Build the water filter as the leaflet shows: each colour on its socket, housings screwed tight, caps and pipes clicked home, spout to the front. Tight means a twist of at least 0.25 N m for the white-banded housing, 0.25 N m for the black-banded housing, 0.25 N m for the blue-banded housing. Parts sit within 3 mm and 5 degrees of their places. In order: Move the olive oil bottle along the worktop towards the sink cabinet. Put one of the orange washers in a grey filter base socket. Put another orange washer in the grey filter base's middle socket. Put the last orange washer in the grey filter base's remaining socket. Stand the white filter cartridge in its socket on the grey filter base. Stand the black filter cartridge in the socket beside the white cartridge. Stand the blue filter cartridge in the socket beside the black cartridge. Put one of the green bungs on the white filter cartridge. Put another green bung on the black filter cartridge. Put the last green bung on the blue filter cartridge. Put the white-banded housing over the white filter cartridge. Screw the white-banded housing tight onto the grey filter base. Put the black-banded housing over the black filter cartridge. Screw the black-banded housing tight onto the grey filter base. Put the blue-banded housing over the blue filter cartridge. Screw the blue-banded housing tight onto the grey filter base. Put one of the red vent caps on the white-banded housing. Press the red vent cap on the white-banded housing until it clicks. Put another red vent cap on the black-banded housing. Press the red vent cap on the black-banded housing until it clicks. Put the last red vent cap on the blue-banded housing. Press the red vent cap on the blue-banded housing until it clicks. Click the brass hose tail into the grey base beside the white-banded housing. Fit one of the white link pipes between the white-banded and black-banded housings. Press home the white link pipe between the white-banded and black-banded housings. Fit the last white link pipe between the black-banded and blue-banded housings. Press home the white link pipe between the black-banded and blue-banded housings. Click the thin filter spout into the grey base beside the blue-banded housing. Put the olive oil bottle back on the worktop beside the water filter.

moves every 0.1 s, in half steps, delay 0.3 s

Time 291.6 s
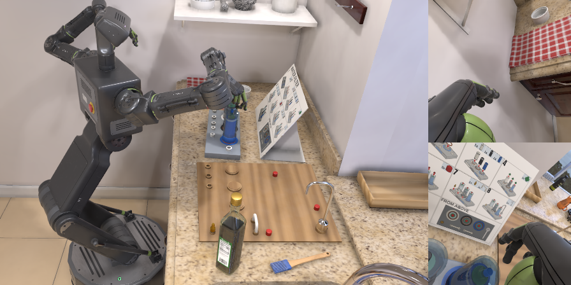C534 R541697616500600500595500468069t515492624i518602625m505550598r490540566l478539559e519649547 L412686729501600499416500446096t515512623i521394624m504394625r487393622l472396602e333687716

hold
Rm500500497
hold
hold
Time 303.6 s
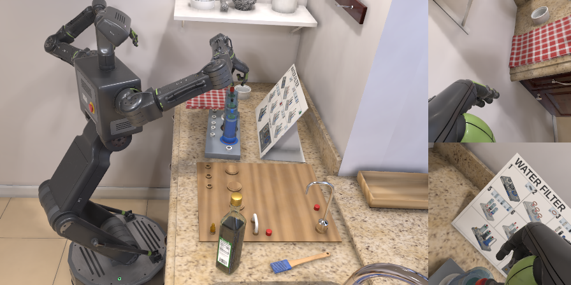C534 R548695664499600500599501516017t515524624i515570625m507543574r490540566l479539560e521649582 L412686729501600499416500446096t515512623i521394624m504394625r487393622l472396602e333687716

hold
hold
R500500498
R500504500
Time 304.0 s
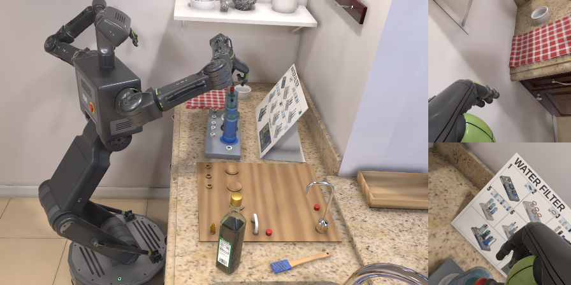C534 R548695664499600501599501516017t515524624i515570625m507543574r490540566l479539560e521649582 L412686729501600499416500446096t515512623i521394624m504394625r487393622l472396602e333687716

R500508500
R500510498
R500510498
R498508496
R498512496
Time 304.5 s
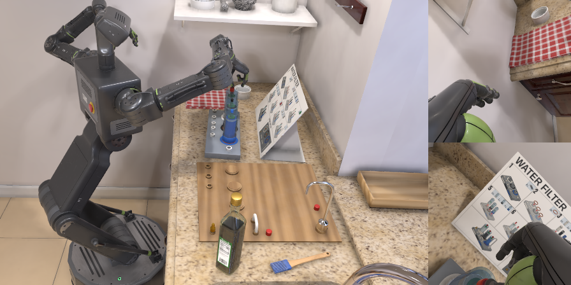C534 R548697665499600501599501516017t515524624i515570625m507543574r490540566l479539560e522650582 L412686730501600499416500446096t515512623i521394624m504394625r487393622l472396602e333687716

R500516496t500499501
R500520498
R502526498
R502530496
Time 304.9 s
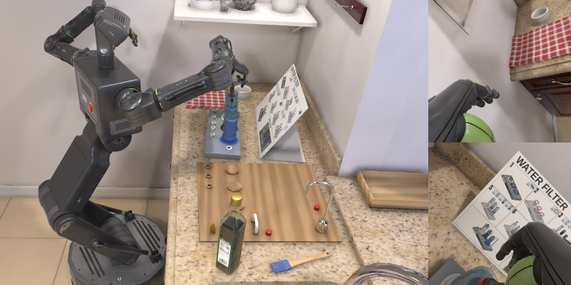C534 R548697665499600501599501516017t515525624i515570625m507543574r490540566l479539560e522650582 L412686729501600499416500446096t515512623i521394624m504394625r487393622l472396602e333686716

R502532496t501497501
R502538496e502506504
R502542496t501495501
R504502500498500500500t501495502
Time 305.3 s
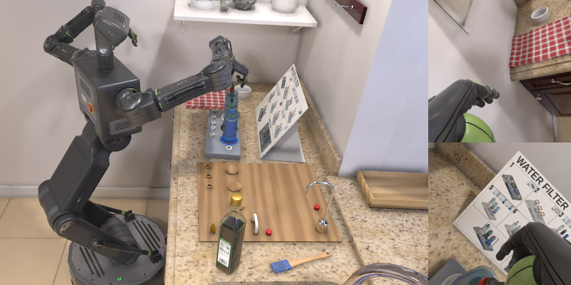C534 R548698665499600502599501516015t515527624i515570625m507543574r490540566l479539560e522651582 L411686729501600499416500446096t515512623i521394624m504394625r487393622l472396602e333686716

Rt501493502
R506502501
Rt500501500
hold
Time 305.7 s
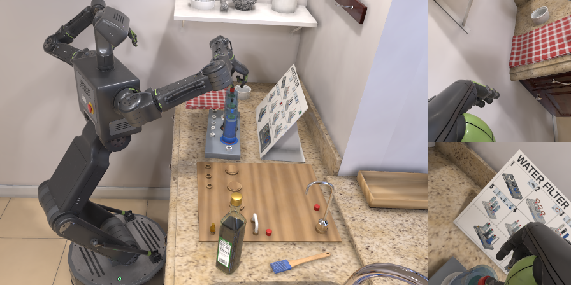C534 R548697665498600502599501516019t515522625i515570625m507543574r490540566l479539560e522650582 L412686729501600499416500446096t515512623i521394624m504394625r487393622l472396602e333687716

hold
R499486492498502500500t500495499i500505500
R500468486
R497460468500504498500
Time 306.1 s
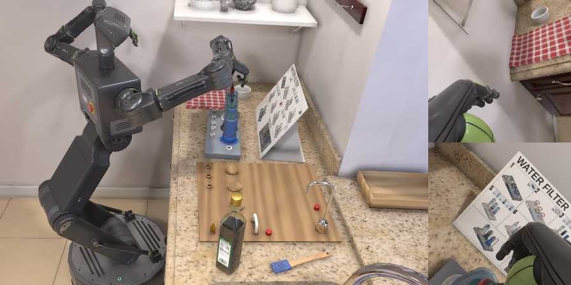C534 R548697665499600502599501516019t515523625i515570625m507543574r490540566l479539560e522650582 L412686729501600499416500446096t515512623i521394624m504394625r487393622l472396602e333687716

R497466439500506498500t500499500i500502500
R498478407500508500500
R500490385500510500500
R505502376500510500500
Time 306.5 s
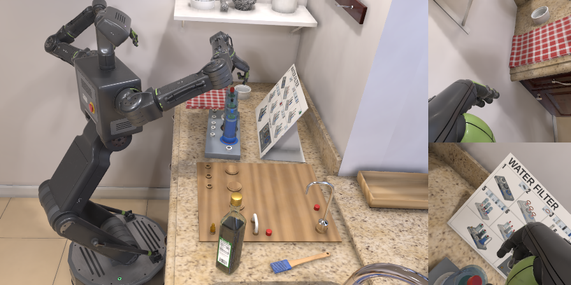C534 R548691658500600501599500513027t515518624i515575625m507544574r490540566l479539560e521647576 L412686730501600499416500446096t515512623i521394624m504394625r487393622l472396602e333687716

R512510375500510500500e494518391
R517516377498510500500e487524394
R521520380498512502500e481530399
R527524380498512502500
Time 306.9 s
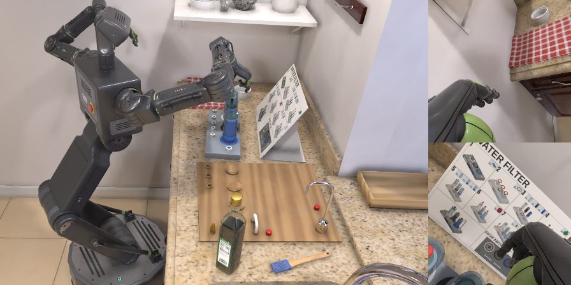C534 R549691632500600501600500506027t515518624i515575625m507544574r490540566l479539560e521650553 L412686729501600499416500446096t515512623i521394624m504394625r487393622l472396602e333686716

R531526381500510500500
R535528383500510500500
R539530386500510500500
R545534386498512500500
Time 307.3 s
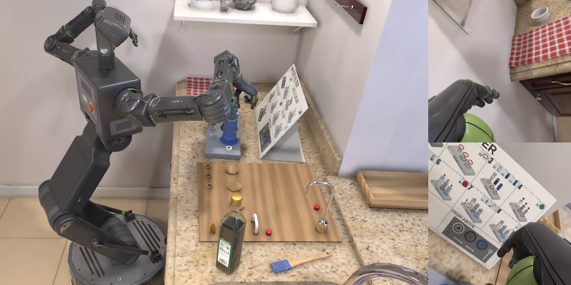C534 R554696609500600501600500498027t515518624i515575625m507544574r490540566l479539560e518656536 L412686729501600499416500446096t515512623i521394624m504394625r487393622l472396602e333687715

R548534389498512500500
R552534393498510500500
R556536395500510498500
R557538400500512498500
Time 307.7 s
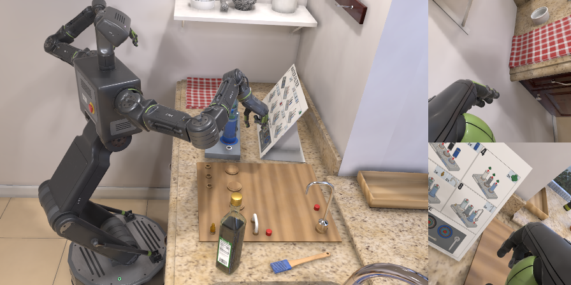C534 R565704581500600501599500489027t515518624i515575625m507544574r490540566l479539560e508671515 L412686729501600499416500446096t515512623i521394624m504394625r487393622l472396602e333687716

R561538400498512498500
R567536403498510498500
R571538405500510500500
R574538409500512500500
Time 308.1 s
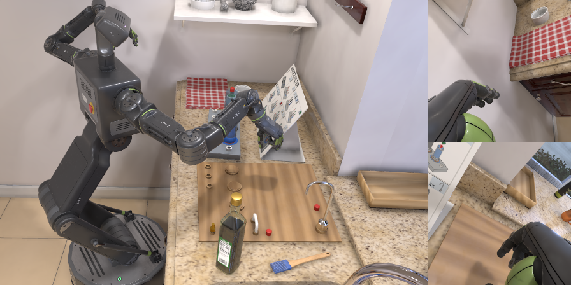C534 R578712558500600501598500481027t515518624i515575625m507544574r490540566l479539560e501678508 L412686729501600499416500446096t515512623i521394624m504394625r487393622l472396602e333687716

R576538412498512498500e516492516
R580538416498510498500e527484527
R583538421500510498500e540484539
R580534430500510498500e549486552
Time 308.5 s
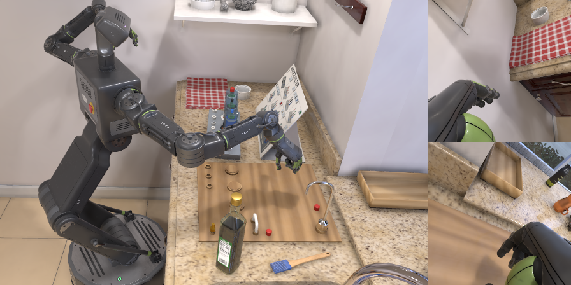C534 R594721538500600501596500473027t515518624i515575625m507544574r490540566l479539560e502678509 L412686729501600499416500446096t515512623i521394624m504394625r487393622l472396602e333686715

R575532442498510498500e553494564
R558526462498508496500e548504560
R538520480e533510546
R521508492
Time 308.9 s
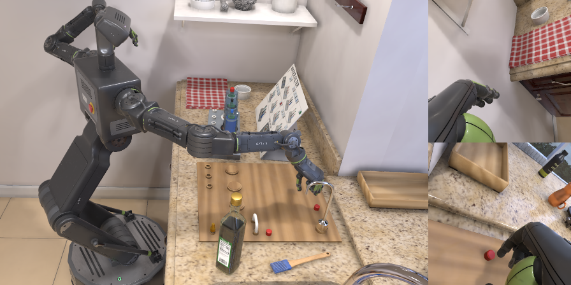C534 R611730521500600501594500466027t515518624i515575625m507544574r490540566l479539560e512676520 L412686729501600500416500446096t515512623i521394624m504394625r487393622l472396602e333686715

hold
hold
hold
hold
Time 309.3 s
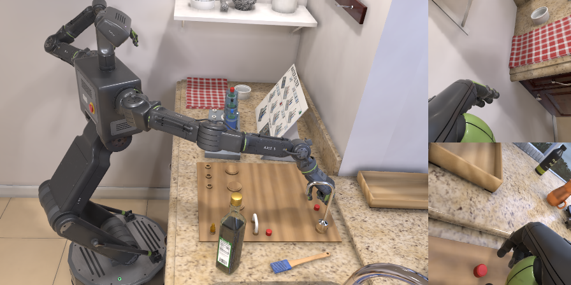C534 R617733518501600501593499464027t515518624i515575625m507544574r490540566l479539560e517677526 L412686729501600499416500446096t515512623i521394624m504394625r487393622l472396602e333687716

hold
R500498504
hold
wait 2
R501502506502502502500
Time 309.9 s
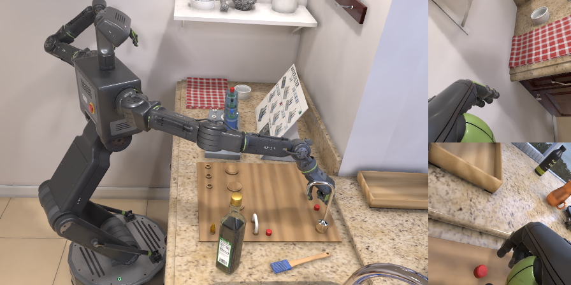C534 R617733518502600500593499464027t515518624i515575625m507544574r490540566l479539560e517677526 L412686729501600499416500446096t515512623i521394624m504394625r487393622l472396602e333687716

R503508510
R503506510
hold
hold
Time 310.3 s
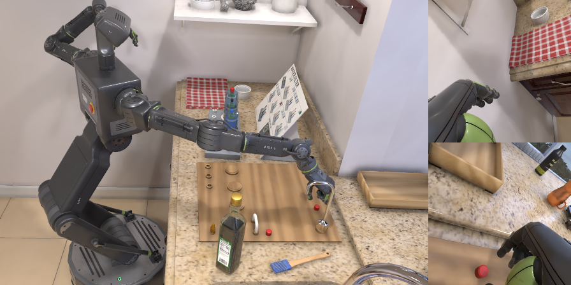C534 R617733519501600501593500463027t515518624i515575625m507544574r490540566l479539560e518678528 L412686729501600499416500446096t515512623i521394624m504394625r487393622l472396602e333687716

hold
hold
hold
R498496498
hold
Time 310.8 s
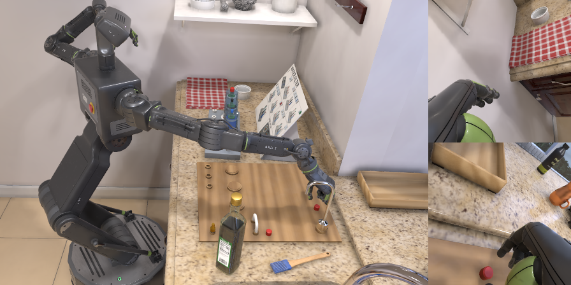C534 R617734520500600501593500463027t515518624i515575625m507544574r490540566l479539560e518678528 L412686729501600499416500446096t515512623i521394624m504394625r487393622l472396602e333687716

hold
hold
R498514500500498498500t500505500i500496500
R498530500
R498534500502498500500t500505500i500496500
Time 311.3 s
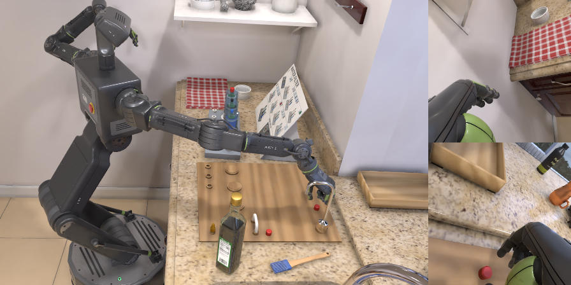C534 R617734520500600501593500463027t515518624i515575625m507544574r490540566l479539560e518678528 L412686729501600499416500446096t515512623i521394624m504394625r487393622l472396602e333687716

R500526500t500504500i500496500
R498514500500500500500t500504500i500496500
Rt500504500i500496500
Rt500504500i500496500
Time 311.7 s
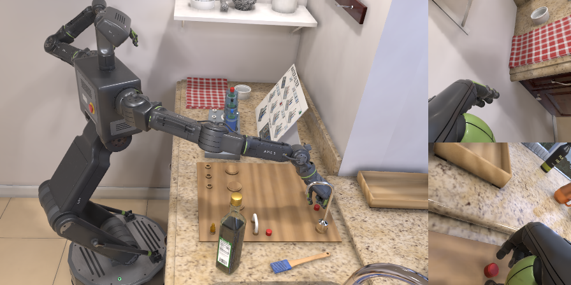C534 R617741519501600502594500465019t515524624i515571625m507544574r490540566l479539560e519681529 L412686729501600499416500446096t515512623i521394624m504394625r487393622l472396602e333687716

Rt500504500i500496500
Rt500504500i500495500
Rt499504500i500495500
Rt499504500i500495500
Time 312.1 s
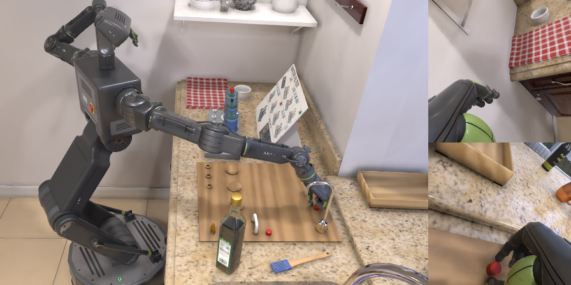C534 R617741520501600502594500465011t515529624i515566625m507544574r490540566l479539560e519681529 L412686729501600499416500446096t515512623i521394624m504394625r487393622l472396602e333687716

Rt500501500i500499500
Rt501505498i501494498r500500499l500500499
Rt502511496i502489496m500500497r500500497l501500497
Rt501514495i502486495
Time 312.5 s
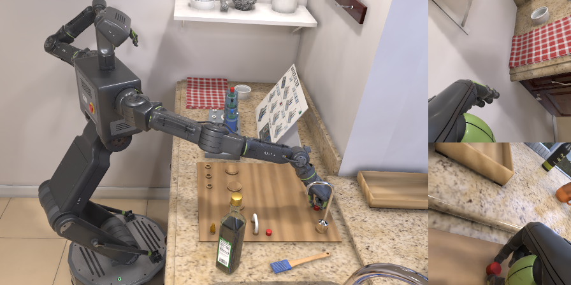C534 R617741520501600502593500465007t515531625i515563626m507544574r490540566l479539560e519681529 L412686729501600499416500446096t515512623i521394624m504394625r487393622l472396602e333687716

Rt501514496i502488496m500500497r500500497l501500497
R498496502i502488496m500500497r500500497l501500498
R493486505m500500497r500500497l500500498
R485474512500498500500m500500497r500500497l500500498
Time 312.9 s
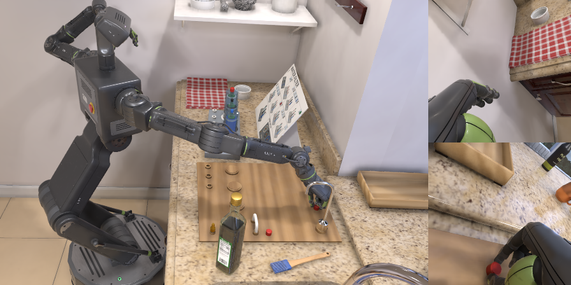C534 R617741519501600502593500465006t515532624i515561625m507544571r490540563l479539557e519681529 L412686729501600499416500446096t515512623i521394624m504394625r487393622l472396602e333687716

R467466529500494500500
R449460547500492500500m500500497r500501497l500501498
R435456563500492500500
R428452575500490500500
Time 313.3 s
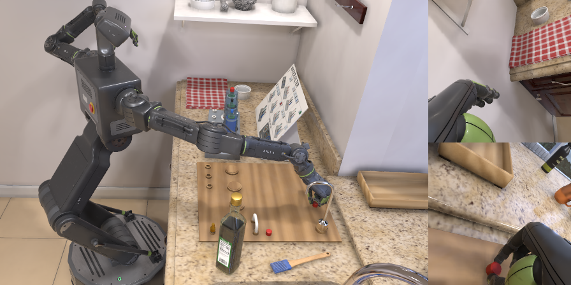C534 R614737523501600502594500467006t515532624i516561625m507544567r490540560l479539554e515678523 L412686729501600499416500446096t515512623i521394624m504394625r487393622l472396602e333687716

R425450582500488500500t502513496m500500497r499501499l500501498
R426450585502488502500
R430450587502488502500
R432450587500488502500m500501499r500501499l500501499
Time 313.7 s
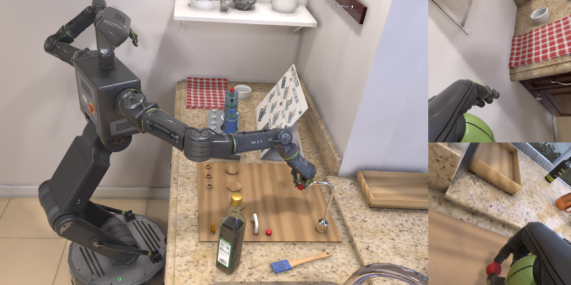C534 R599727538502600501596499473006t515532624i516561625m507544565r490541557l479541552e504678511 L412686729501600499416500446096t515512623i521394624m504394625r487393622l472396602e333687716

R434452589500488502500
R436452592500488502500e507482509
R437454594500488504500e514474516
R437454596500488504500e522472522
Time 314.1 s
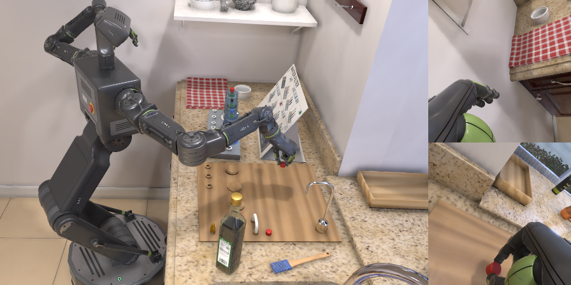C534 R585718554502600501598498481006t516532624i516561625m507545562r490542556l478542551e502678509 L412686729501600499416500446096t515512623i521394624m504394625r487393622l472396602e333687716

R439456596502488502500e525470529
R443458596502488502500e528464535
R445458599500488502500e531456544
R447460599500488502500e533454552
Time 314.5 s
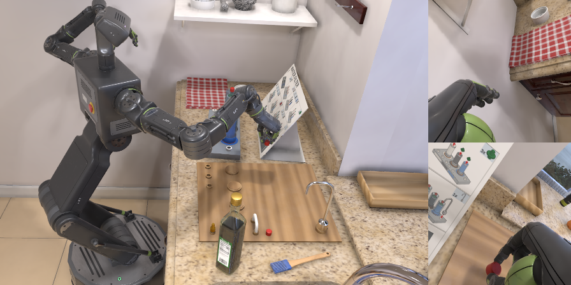C534 R570707577501600502600499491006t516532624i516561625m507545562r490542556l478542551e506672513 L412686729501600499416500446096t515512623i521394624m504394625r487393622l472396602e333686715

R447460601500488502500e532450560
R449464601500488502500e531450568
R453466603500488500500e528448575
R454472606502488500500
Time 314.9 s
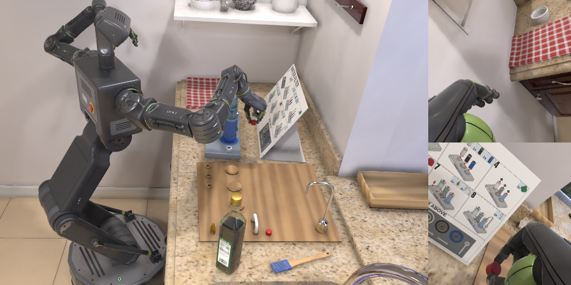C534 R558698599500600501600500500006t516532624i516561625m507545562r490542556l478542551e513662525 L412686729501600499416500446096t515512623i521394624m504394625r487393622l472396602e333687716

R456478606502488500500
R461486602500490500500
R468498591500490500500e513472582
R474510576502492500500e509482567
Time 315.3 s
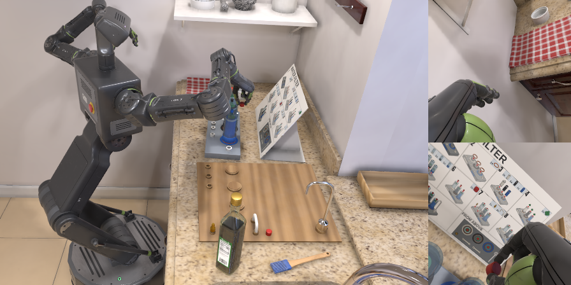C534 R548692622500600501600500509006t516532624i516561625m507545562r490542556l478542551e519652542 L412686729501600499416500446096t515512623i521394624m504394625r487393622l472396602e333687716

R483520546502494502500e507498545
R494524521e506506523
R499516506502498500500
hold
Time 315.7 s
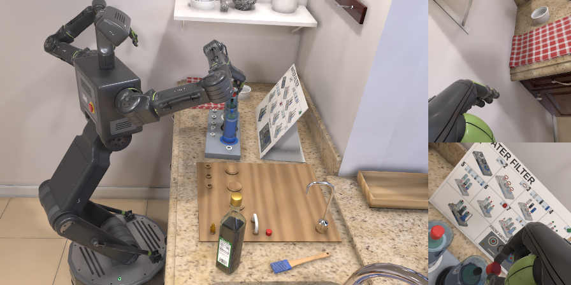C534 R542694639500600501599500515006t516532624i516561625m507545562r490542556l478542551e521648557 L412686730501600499416500446096t515512623i521394624m504394625r487393622l472396602e333686715

hold
hold
hold
hold
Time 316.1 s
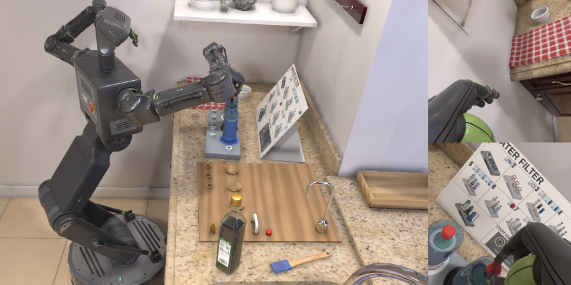C534 R542696640499600501599500515006t516532624i516561625m507545562r490542556l478542551e522649558 L412686729501600499416500446096t515512623i521394624m504394625r487393622l472396602e333686716

hold
R501500494
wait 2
R500498496
hold
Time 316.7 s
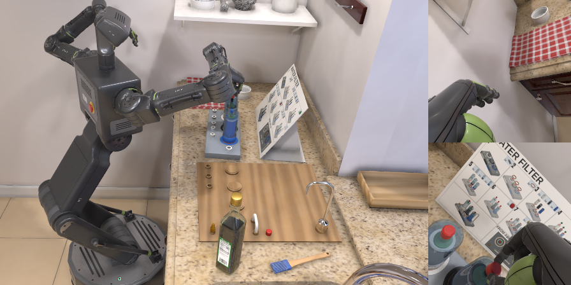C534 R542696640500600501599500515006t516532624i516561625m507545562r490542556l478542551e522649558 L412686729501600499416500446096t515512623i521394624m504394625r487393622l472396602e333687716

R500500496
R501504494
R501508492502498500500
R501508494
R500508496
R500510498
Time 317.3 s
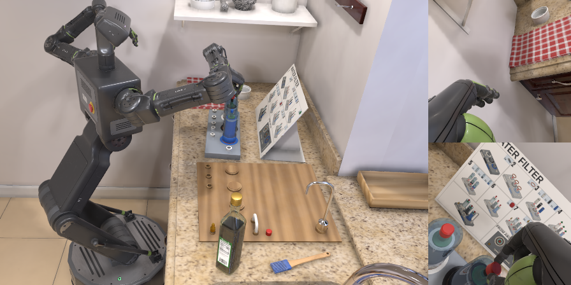C534 R542697639500600502599500516006t516532624i516561625m507545562r490542556l478542551e522650557 L412686729501600499416500446096t515512623i521394624m504394625r487393622l472396602e333687716

R500510498
R500510498
R500510498
R500510496
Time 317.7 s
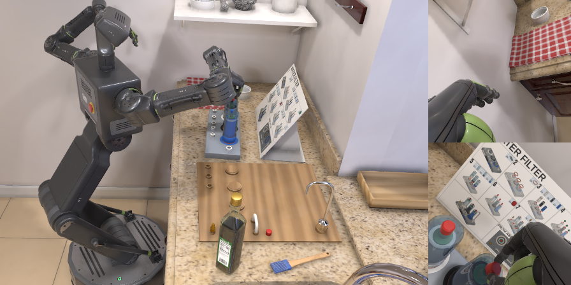C534 R542700639499600502599500516006t516532624i516561625m507545562r490542556l478542551e522651557 L412686729501600499416500446096t515512623i521394624m504394625r487393622l472396602e333687716

R500510496
R500514496
R500516496
R502498496
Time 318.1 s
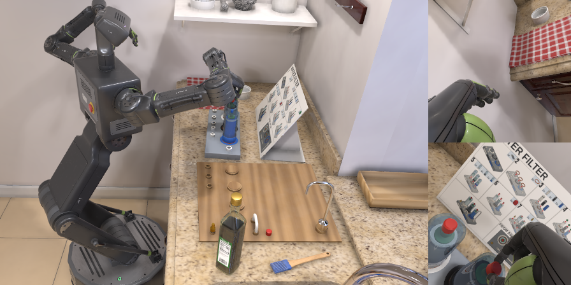C534 R542701639500600503599500516006t516532624i516561625m507545562r490542556l478542551e523651557 L412686729501600499416500446096t515512623i521394624m504394625r487393622l472396602e333686716

hold
hold
hold
hold
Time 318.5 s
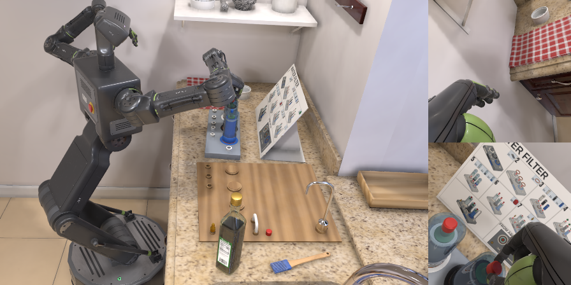C534 R542701639499600502599500516006t516532624i516561625m507545562r490542556l478542551e523652557 L412686729501600499416500446096t515512623i521394624m504394625r487393622l472396602e333687716

hold
Rt500507498i501494498
R500498496t500501500i500500501
Rt500498500i500502500
Rt500496500i500504500
Rt500494500i500506500m500500502r500499502l500499501
Rt499495500m500499507r500497503l501497503
Rm499499508r500499506l500499504
